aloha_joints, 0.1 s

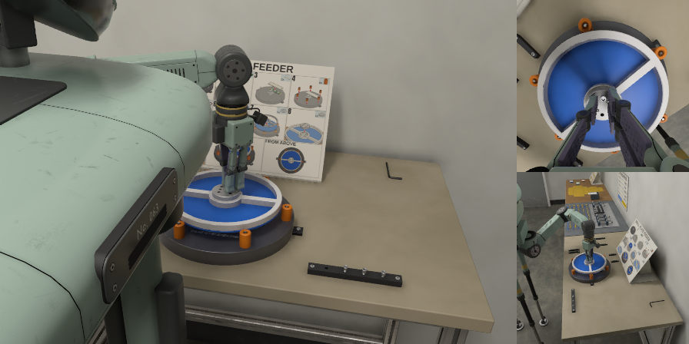R joints -46 112 75 112 64 95 -28, 632 -108 103, 0 0 -100, -67 -74 0, 16. Torso joints 603. Base. Camera -261 -306 589, 88 14 -45, 17 -98 4
[-0.810, 1.946, 1.304, 1.958, 1.123, 1.658, -0.480, 0.13, 0.603, 0.000, 0.000, 0.000]

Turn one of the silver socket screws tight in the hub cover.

[-0.805, 1.953, 1.306, 1.961, 1.118, 1.653, -0.993, 0.13, 0.602, 0.000, 0.000, 0.000]
